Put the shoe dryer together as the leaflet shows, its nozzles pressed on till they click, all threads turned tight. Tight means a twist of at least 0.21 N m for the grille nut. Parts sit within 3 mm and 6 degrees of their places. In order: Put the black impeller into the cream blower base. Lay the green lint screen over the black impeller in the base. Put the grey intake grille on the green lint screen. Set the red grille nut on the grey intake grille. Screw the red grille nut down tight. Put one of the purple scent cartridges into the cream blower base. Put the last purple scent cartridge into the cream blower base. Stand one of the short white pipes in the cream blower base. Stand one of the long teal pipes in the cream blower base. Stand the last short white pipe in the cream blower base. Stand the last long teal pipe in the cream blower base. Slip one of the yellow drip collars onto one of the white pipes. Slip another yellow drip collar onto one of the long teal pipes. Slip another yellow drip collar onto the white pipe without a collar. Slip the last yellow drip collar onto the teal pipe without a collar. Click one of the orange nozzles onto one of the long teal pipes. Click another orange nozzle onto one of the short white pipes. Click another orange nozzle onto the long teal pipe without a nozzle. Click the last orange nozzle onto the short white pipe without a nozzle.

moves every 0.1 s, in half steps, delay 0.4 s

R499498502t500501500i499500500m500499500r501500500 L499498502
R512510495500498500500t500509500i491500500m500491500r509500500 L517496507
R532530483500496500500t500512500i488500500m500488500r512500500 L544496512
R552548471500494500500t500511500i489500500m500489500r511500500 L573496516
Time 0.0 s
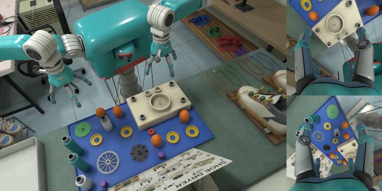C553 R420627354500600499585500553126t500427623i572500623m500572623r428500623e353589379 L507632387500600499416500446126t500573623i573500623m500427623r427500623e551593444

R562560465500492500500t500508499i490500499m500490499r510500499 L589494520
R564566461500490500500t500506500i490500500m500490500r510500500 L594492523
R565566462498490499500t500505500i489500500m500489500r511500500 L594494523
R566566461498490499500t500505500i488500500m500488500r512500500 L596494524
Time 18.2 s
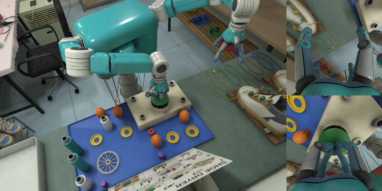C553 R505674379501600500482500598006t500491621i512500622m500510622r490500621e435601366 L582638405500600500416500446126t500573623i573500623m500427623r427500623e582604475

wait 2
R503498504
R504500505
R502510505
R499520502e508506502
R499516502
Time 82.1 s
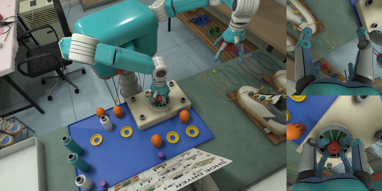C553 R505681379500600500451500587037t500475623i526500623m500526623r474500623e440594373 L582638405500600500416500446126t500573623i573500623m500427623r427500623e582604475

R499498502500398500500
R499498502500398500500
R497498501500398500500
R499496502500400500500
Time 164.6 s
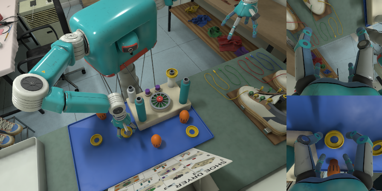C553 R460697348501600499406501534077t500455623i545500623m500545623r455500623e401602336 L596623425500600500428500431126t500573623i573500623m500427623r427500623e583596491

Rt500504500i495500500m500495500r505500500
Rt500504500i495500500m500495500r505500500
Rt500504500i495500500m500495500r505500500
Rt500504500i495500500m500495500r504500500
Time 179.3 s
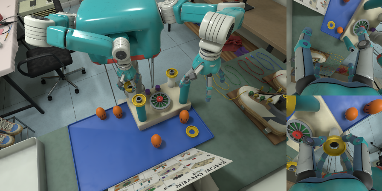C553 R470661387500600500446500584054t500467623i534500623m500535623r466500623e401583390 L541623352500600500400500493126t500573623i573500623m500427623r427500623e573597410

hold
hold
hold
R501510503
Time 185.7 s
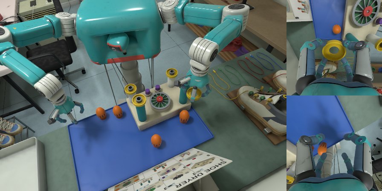C553 R404668353501600499446501584066t500460623i540500623m500540623r461500623e349593397 L538645361500600499406501535054t500534623i534500623m500466623r466500623e583603417

L496534525
L499528511
L499510502
L499502502
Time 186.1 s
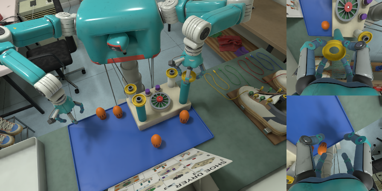C553 R404668353501600499446501584066t500460623i540500623m500540623r461500623e349593397 L535640378500600499406501535054t500534623i534500623m500466623r466500623e589599425

hold
hold
hold
L500500500
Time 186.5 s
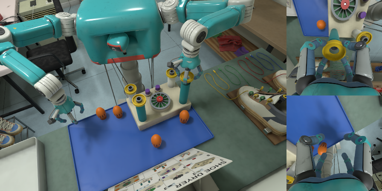C553 R404668353501600499446501584066t500460623i540500623m500540623r461500623e349593397 L535645381500600499406501535054t500534623i534500623m500466623r466500623e590601427

L498502499
L497506501
L499508502
L501510503
L501512503
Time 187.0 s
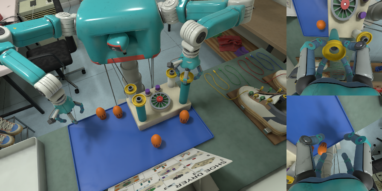C553 R404668353501600499446501584066t500460623i540500623m500540623r461500623e349593397 L535646381500600499406500535054t500534623i534500623m500466623r466500623e590602427

hold
L499500502
L499498502
hold
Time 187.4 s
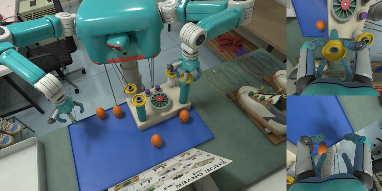C553 R404668353501600499446501584066t500460623i540500623m500540623r461500623e349593397 L534648381500600499406500535054t500534623i534500623m500466623r466500623e590603426

hold
hold
L499510502
L499522502
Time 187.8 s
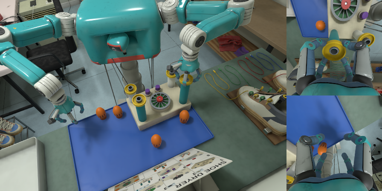C553 R404668353501600499446501584066t500460623i540500623m500540623r461500623e349593397 L534649381500600499406500535054t500534623i534500623m500466623r466500623e590603426

L502516501
hold
L501500503
hold
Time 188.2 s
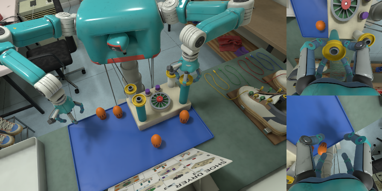C553 R404668353501600499446501584066t500460623i540500623m500540623r461500623e349593397 L534650381500600499406500535054t500534623i534500623m500466623r466500623e590604426

R498496504 Lt500493498i490500498m500510498r510500498
R481490515 L501498503t500498499i496500499m500504499r503500499
R463484528 L501496503t500501500i501500500m500499500r499500500
R451484537 Lt500502500i502500500m500498500r498500500
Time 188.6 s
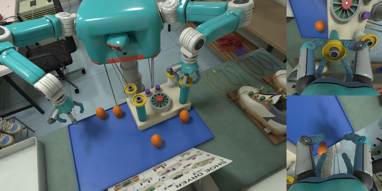C553 R404668353501600499446501584066t500460623i540500623m500540623r461500623e349593397 L534652381500600499406500535054t500534623i534500623m500466623r466500623e591605426

R448488538 Lt500503500i503500500m500497500r497500500
R460502528e471494530 Lt500504500i504500500m500496500r496500500
R476514519 L499492502t500504500i505500500m500495500r495500500
R490512510 L494466499t500503500
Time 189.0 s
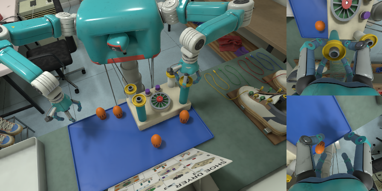C553 R398666356501600499446501584066t500460623i540500623m500540623r461500623e342592403 L534652381500600499406500535057t500535623i535500623m500465623r465500623e591604426

L483438498
L459424496t500501500
L434426496e455462458
L414444495
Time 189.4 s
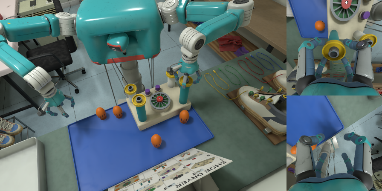C553 R391667362501600499446501584066t500460623i540500623m500540623r461500623e337591407 L534651381500600500406500535065t500539623i539500623m500461623r461500623e590604426

L401464495
L393484493
L391496492
L393506493
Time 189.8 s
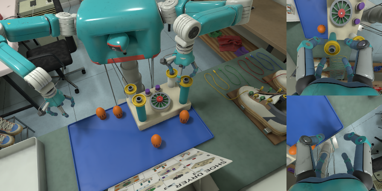C553 R391668362501600499446501584066t500460623i540500623m500540623r461500623e337591407 L526637380500600499406500535068t500540623i541500623m500459623r459500623e584598420

L393512493
L395520494
L396526495
L401536495e415510473
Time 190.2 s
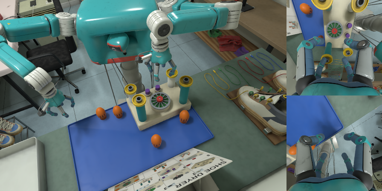C553 R391668362501600499446501584066t500460623i540500623m500540623r461500623e337591407 L503633378500600500406500535068t500540623i541500623m500459623r459500623e567595407

L404544494e416516478
L410554495e419526482
L418566497e426536485
L431576497499502502500e436544488
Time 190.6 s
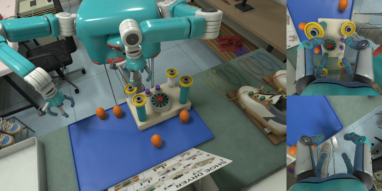C553 R391668362501600499446501584066t500460623i540500623m500540623r461500623e337591407 L479638376500600500406500535068t500540623i541500623m500459623r459500623e547596397

L443586497e447548492
L455594499
L469596499
L484586500
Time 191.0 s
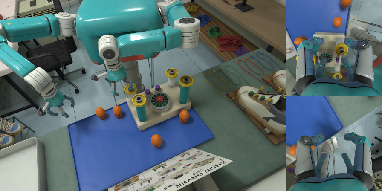C553 R391668362501600499446501584066t500460623i540500623m500540623r461500623e337591407 L459651374500600500406500535068t500540623i541500623m500459623r459500623e529601393

L492570502
L496538503
hold
hold
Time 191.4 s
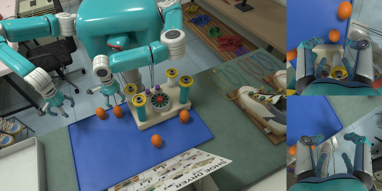C553 R391668362501600499446501584066t500460623i540500623m500540623r461500623e337591407 L449671374500600500407500535068t500540623i541500623m500459623r459500623e519613392

hold
L502498501
hold
L502498501
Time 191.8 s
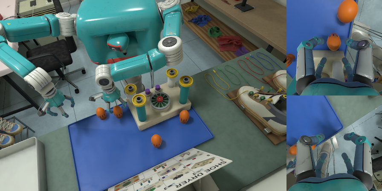C553 R391668362501600499446501584066t500460623i540500623m500540623r461500623e337591407 L448681373500600500407500535068t500540623i541500623m500459623r459500623e517618392

L502498501
hold
hold
L499516502t500496500i496500500m500504500r504500500
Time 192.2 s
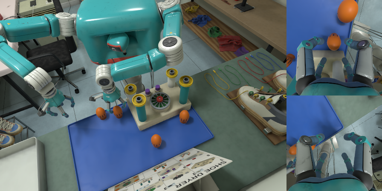C553 R391668362501600499446501584066t500460623i540500623m500540623r461500623e337591407 L448681373500600500407500535068t500540623i541500623m500459623r459500623e517618392

L496534503498498499500i495500500m500505500r505500500
L496542503t500496500
L499540502t500496500i495500500m500505500r505500500
L501534503t500496500i495500500m500505500r505500500
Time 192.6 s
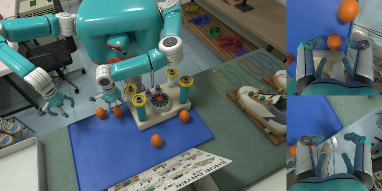C553 R391668362501600499446501584066t500460623i540500623m500540623r461500623e337591407 L448682373500600500407500535068t500540623i541500623m500459623r459500623e518618392

L499524502t500496500i495500500m500505500
L499512502t500496500i495500500m500505500r504500500
Lt500496500i495500500m500505500r504500500
L502498501t500496500i495500500m500505500r504500500
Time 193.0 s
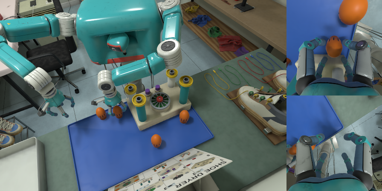C553 R391668362501600499446501584066t500460623i540500623m500540623r461500623e337591407 L448692373500600499406500535057t500535623i535500623m500465623r465500623e516624392

Lt500496500i495500500m500505500r504500500
Lt500501500i501500500m500499500r504500500
L499492502t500496499i492500498m500508498r507500498
L499466502t500485494i476500490m500523490r522500491
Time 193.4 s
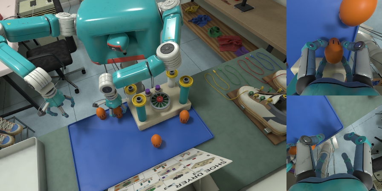C553 R391668362501600499446501584066t500460623i540500623m500540623r461500623e337591407 L447694373500600499406500535048t500531623i531500623m500470623r469500623e516625392

L502436501t500475488i464500479m500535480r533500481
L504412500t500473486i462500476m500537477r536500478
L505400498i463500477
L509396496
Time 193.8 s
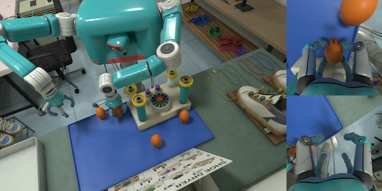C553 R391668362501600499446501584066t500460623i540500623m500540623r461500623e337591407 L448694373500600499406500535046t500530623i530500623m500471623r472500623e516625392

L514396496
L519396494
L524398490
L530400486
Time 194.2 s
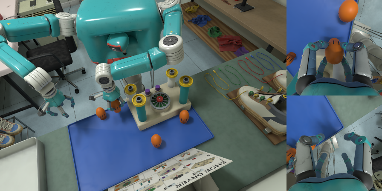C553 R391668362501600499446501584066t500460623i540500623m500540623r461500623e337591407 L448677373500600499406500535041t500528622i527500622m500473622r473500622e518615392

L538404484
L551412477
L562422472
L571434470
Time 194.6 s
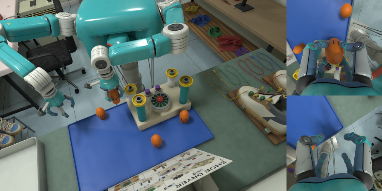C553 R391668362501600499446501584066t500460623i540500623m500540623r461500623e337591407 L452654371500600499406500535041t500527622i527500622m500473622r473500622e522603393

L576448468
L572472471
L561498476
L538524484
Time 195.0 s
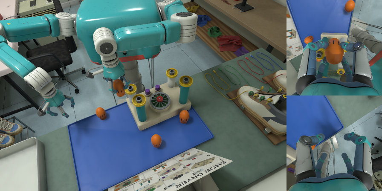C553 R391668362501600499446501584066t500460623i540500623m500540623r461500623e337591407 L463635366500600499406500535041t500527622i527500622m500473622r473500622e529594395

L520536492
L507526499
L502510501
L499500502
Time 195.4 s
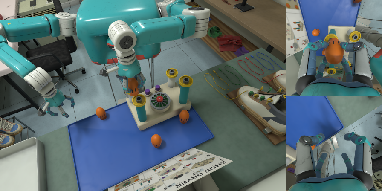C553 R391668362501600499446501584066t500460623i540500623m500540623r461500623e337591407 L479629360500600499406500535041t500527622i527500622m500473622r473500622e539592397

hold
hold
hold
L498498504
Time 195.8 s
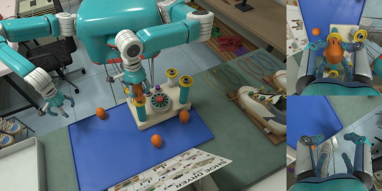C553 R391668362501600499446501584066t500460623i540500623m500540623r461500623e337591407 L481635358500600499406500535041t500527622i527500622m500473622r473500622e542596396

L497496505
hold
hold
hold
L501500503
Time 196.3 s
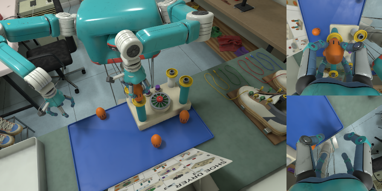C553 R391668362501600499446501584066t500460623i540500623m500540623r461500623e337591407 L481635358500600499406500535041t500527622i527500622m500473622r473500622e542596396

L501504503
L502506501
L502506501
L501510503
L499512502
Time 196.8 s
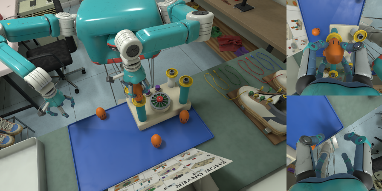C553 R391668362501600499446501584066t500460623i540500623m500540623r461500623e337591407 L481636359500600499406500535041t500527622i527500622m500473622r473500622e542596396

L499506502
hold
hold
L501506503
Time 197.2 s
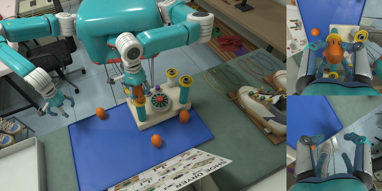C553 R391668362501600499446501584066t500460623i540500623m500540623r461500623e337591407 L481638358500600499406500535041t500527622i527500622m500473622r473500622e542597396

L501514503
L499518502
L500522500
L502526501
L502530501
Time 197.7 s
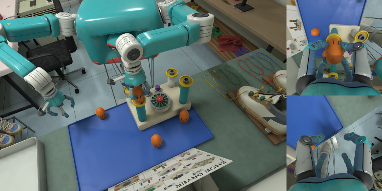C553 R391668362501600499446501584066t500460623i540500623m500540623r461500623e337591407 L481639359500600499406500535041t500527622i527500622m500473622r473500622e543598396

L502528501
L501520503
L502510501
L502500501
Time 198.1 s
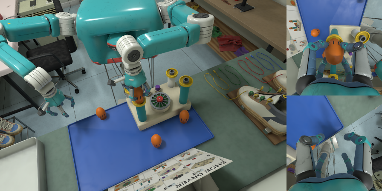C553 R391668362501600499446501584066t500460623i540500623m500540623r461500623e337591407 L481641359500600498406500535041t500527622i527500622m500473622r473500622e543599395

L500498500
hold
hold
L501500503
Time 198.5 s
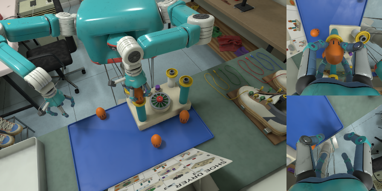C553 R391668362501600499446501584066t500460623i540500623m500540623r461500623e337591407 L481641358500600498406500535041t500527622i527500622m500473622r473500622e543599395

Lt500480491i471500485m500529485r528500486
L501498503t500493498i489500497m500511497r510500497
L501496503t500501500i501500500m500499500r499500500
L499496502t500502500i502500500m500498500r498500500
Lt500503500i503500500m500497500r498500500
Lt500503500i503500500m500497500r497500500
L501492503t500510500i511500500m500489500r489500500
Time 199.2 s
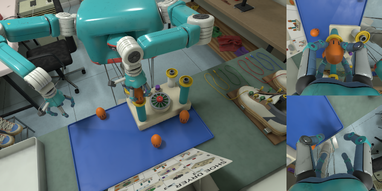C553 R391668362501600499446501584066t500460623i540500623m500540623r461500623e337591407 L481641359500600499406500535043t500529622i529500623m500472623r472500622e543599395

L503470499i510500500
L504446493t500507501m500492500r492500501
L509432482499500502500
L518432466500502504500
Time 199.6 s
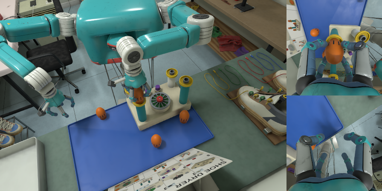C553 R391668362501600499446501584066t500460623i540500623m500540623r461500623e337591407 L481641358500600499406500535050t500532622i532500623m500469623r469500622e543599395

L530452448499502506500r499500500
L537484436499500506500
L539518432499500506500
L537544436499500506500
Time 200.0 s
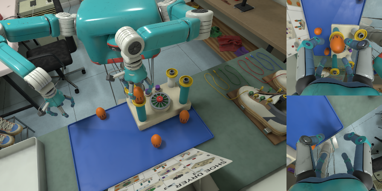C553 R391668362501600499446501584066t500460623i540500623m500540623r461500623e337591407 L483629355499600499406499535068t500541623i540500623m500460623r459500623e541594396

L530568448
L522582462498500504500
L516588474
L512592482
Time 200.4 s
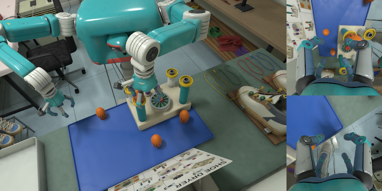C553 R391668362501600499446501584066t500460623i540500623m500540623r461500623e337591407 L492631339493600499407494535068t500541623i541500623m500460623r459500623e538596395

L507594488
L504594493499500502500
L504594497
L504590497
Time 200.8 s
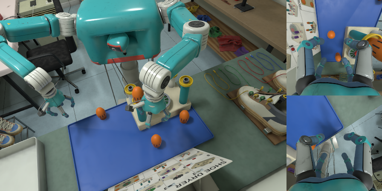C553 R391668362501600499446501584066t500460623i540500623m500540623r461500623e337591407 L496648333492600499407493535068t500541623i541500623m500460623r459500623e539604394

L501578498
L499560502
L501530503
L501506503
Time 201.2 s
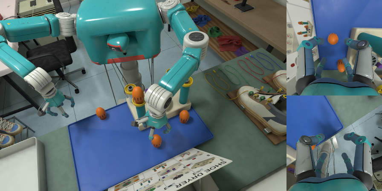C553 R391668362501600499446501584066t500460623i540500623m500540623r461500623e337591407 L497669331491600498407492535068t500541623i541500623m500460623r459500623e541616392

hold
hold
hold
hold
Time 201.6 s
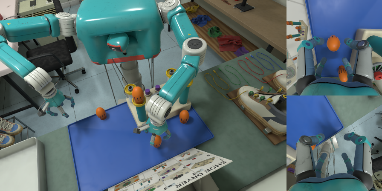C553 R391668362501600499446501584066t500460623i540500623m500540623r461500623e337591407 L497681331491600498407492535068t500541623i541500623m500460623r459500623e540623392

L502516501t500495500i495500500m500505500r505500500
L502536501
L500548500t500495500r505500500
L499546502t500495500i495500500m500504500r505500500
L501536503498500499500t500495500i495500500m500504500r505500500
L501526503t500495500m500504500r505500500
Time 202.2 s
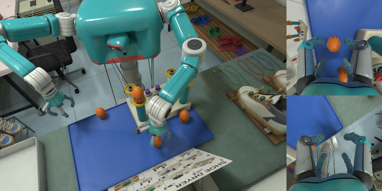C553 R391668362501600499446501584066t500460623i540500623m500540623r461500623e337591407 L497683330491600498407492535064t500539623i539500623m500461623r461500623e540624392

L499512502t500495500i496500500m500504500r505500500
L499502502t500495500i496500500m500504500r505500500
Lt500495500i496500500m500504500r505500500
Lt500499500i496500500m500504500r505500500
